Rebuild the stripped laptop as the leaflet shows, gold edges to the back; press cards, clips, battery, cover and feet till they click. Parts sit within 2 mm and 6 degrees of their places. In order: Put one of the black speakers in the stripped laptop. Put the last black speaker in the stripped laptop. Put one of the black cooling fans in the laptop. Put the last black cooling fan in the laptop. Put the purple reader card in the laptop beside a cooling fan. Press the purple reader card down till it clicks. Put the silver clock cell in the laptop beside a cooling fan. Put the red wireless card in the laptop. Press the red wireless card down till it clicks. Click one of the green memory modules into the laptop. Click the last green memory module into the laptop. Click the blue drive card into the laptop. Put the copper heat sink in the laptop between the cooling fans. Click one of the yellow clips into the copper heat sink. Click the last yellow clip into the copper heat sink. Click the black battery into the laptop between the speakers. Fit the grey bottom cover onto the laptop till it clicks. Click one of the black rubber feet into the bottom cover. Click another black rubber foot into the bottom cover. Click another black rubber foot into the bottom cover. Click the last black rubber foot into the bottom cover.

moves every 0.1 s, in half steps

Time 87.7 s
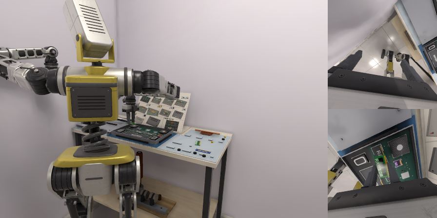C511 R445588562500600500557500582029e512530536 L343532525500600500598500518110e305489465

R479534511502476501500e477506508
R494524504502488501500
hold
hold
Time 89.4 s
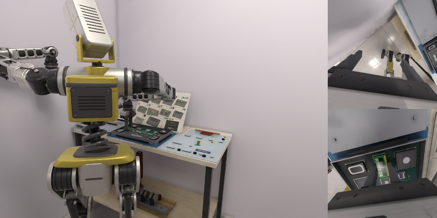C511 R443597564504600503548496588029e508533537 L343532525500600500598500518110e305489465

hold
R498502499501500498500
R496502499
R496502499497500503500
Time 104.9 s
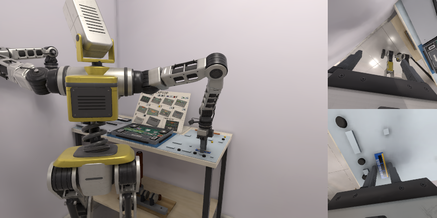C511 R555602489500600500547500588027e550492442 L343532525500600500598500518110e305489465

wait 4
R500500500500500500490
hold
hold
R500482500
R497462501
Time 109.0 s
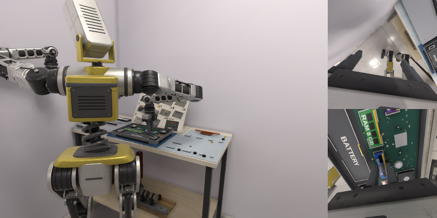C511 R480597543504600504547494588021e543528512 L343532525500600500598500518110e305489465

R500510500
R500506500
R500504500
R498504499
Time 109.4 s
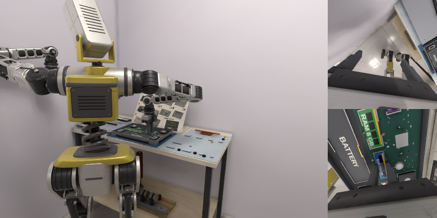C511 R480598544504600505547494588021e542528512 L343532525500600500598500518110e305489465

R496502499498500499500
R498504499494500504500
R500504500492500510500
R500508500495500509500
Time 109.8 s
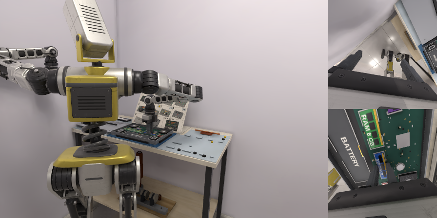C511 R480598543500600501548499588021e543528511 L343532525500600500598500518110e305489465

R502510501
R500514500
R500516500
R500518500
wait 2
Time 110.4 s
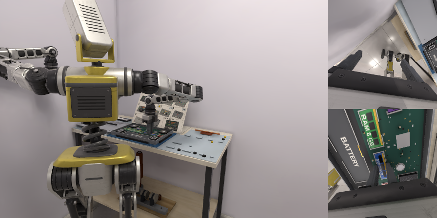C511 R480599543500600500548500588021e543528511 L343532524500600500598500518110e305489465

R500508500
R500502500498500499510
R500500500498500499507
hold
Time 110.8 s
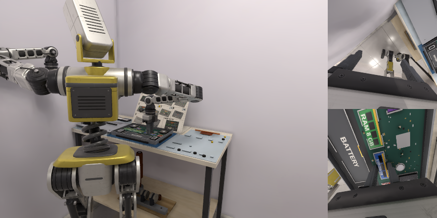C511 R480599543500600499548500588028e543529511 L343532525500600500598500518110e305489465

hold
R500496500
R500478500
R506460500502500501494
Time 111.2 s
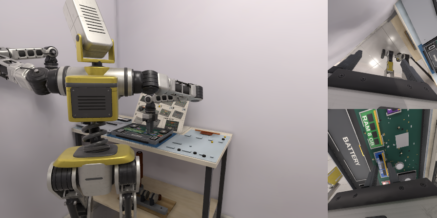C511 R480597543500600500548500588028e543528511 L343532525500600500598500518110e305489465

R529446498
R556444498
R589466498
R611488496
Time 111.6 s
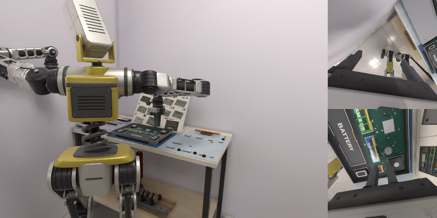C511 R495587543500600500548500588022e550520502 L343532525500600500598500518110e305489465

R622500496
R624500494
R624500496
R624500496
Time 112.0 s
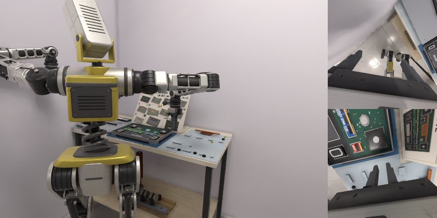C511 R518586543499600500548500588022e556511484 L343532525500600500598500518110e305489465

R623500498
R621500502
R622500513
R619500525
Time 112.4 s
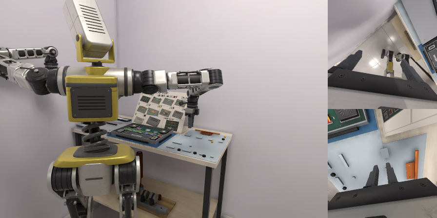C511 R548586544499600500548500588022e557506477 L343532525500600500598500518110e305489465

R615500542
R605502556
R593504559
R577508556
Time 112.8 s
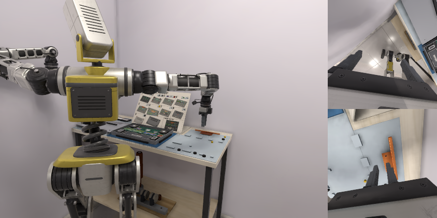C511 R570587556499600500548501588022e556511486 L343532525500600500598500518110e305489465

R554512542499502497500
R530516527
R514512514501500498500
R504506506
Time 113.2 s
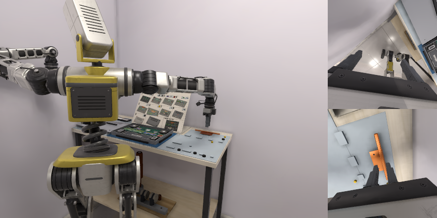C511 R576589561499600500548500588022e553517495 L343532525500600500598500518110e305489465

hold
R499500502
hold
hold
hold
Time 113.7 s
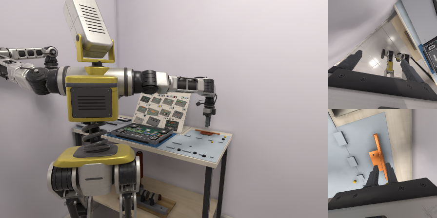C511 R576589561500600500548500588022e553517495 L343532525500600500598500518110e305489465

R499516502
R499532502500498500500
R499540502
R499538502500498500500e494506515
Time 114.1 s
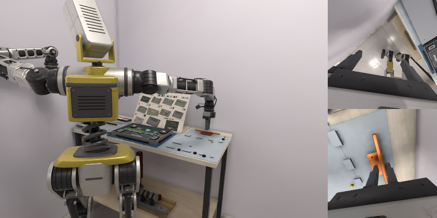C511 R576595561500600500547500588022e552519496 L343532525500600500598500518110e305489465

R500530500
R500518500
R501512498
hold
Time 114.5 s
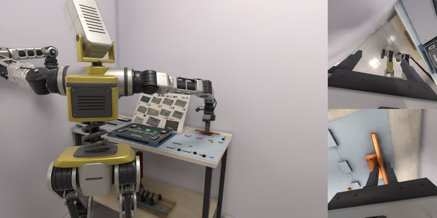C511 R576600561500600500547500588022e552520498 L343532525500600500598500518110e305489465

hold
R500500500500500500485
hold
hold
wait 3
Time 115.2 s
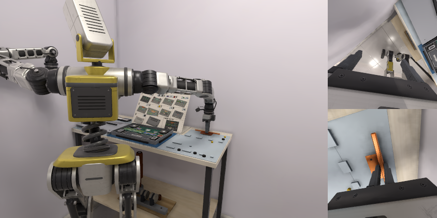C511 R576600561500600500547500588011e552520498 L343532525500600500598500518110e305489465

R500480500
R496456499
R482432486
R460426470
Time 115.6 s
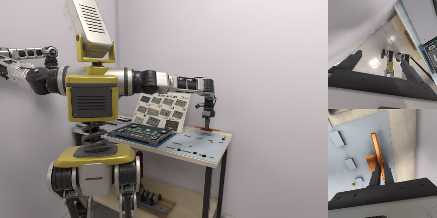C511 R574592560500600500547500588011e554516494 L343532525500600500598500518110e305489465

R430446447
R403476435
R383496442
R373502462
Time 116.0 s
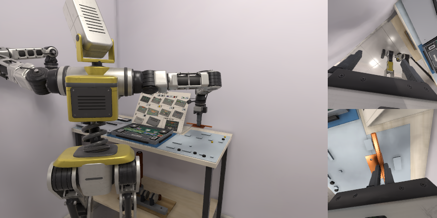C511 R556584548501600500547499588011e557508479 L343532525500600500598500518110e305489465

R368502492
R368502515
R369502535
R372500543
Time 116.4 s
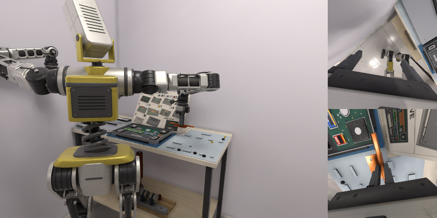C511 R527585550500600500547500588011e556511486 L343532525500600500598500518110e305489465

R373500545
R373500545e461540594
R373500545
R377500547
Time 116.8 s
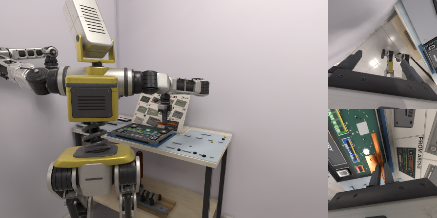C511 R503585558500600500547500588011e548520506 L343532525500600500598500518110e305489465

R385512541
R399522538
R432532525
R465534512
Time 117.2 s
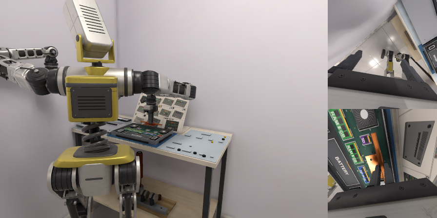C511 R479589567500600499547500588011e534528521 L343532525500600500598500518110e305489465

R489524502
hold
hold
hold
R500498500500502500500
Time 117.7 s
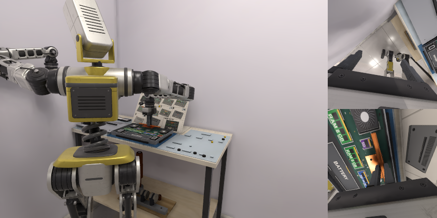C511 R477592567500600500547500588011e533529522 L343532525500600500598500518110e305489465

hold
hold
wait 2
R500504500
R499508502
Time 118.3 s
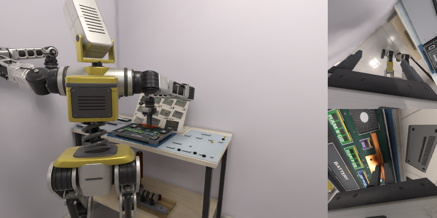C511 R477592567500600500548500588011e533529522 L343532525500600500598500518110e305489465

R500512500
R500512500
R500510500
R500508500
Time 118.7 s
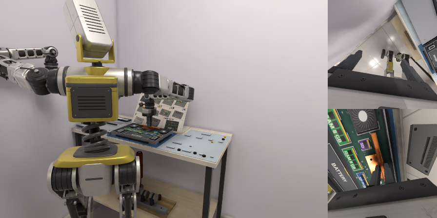C511 R477595567500600500548500588011e533530522 L343532525500600500598500518110e305489465

R500506500
R500506500
R500506500
R500506500
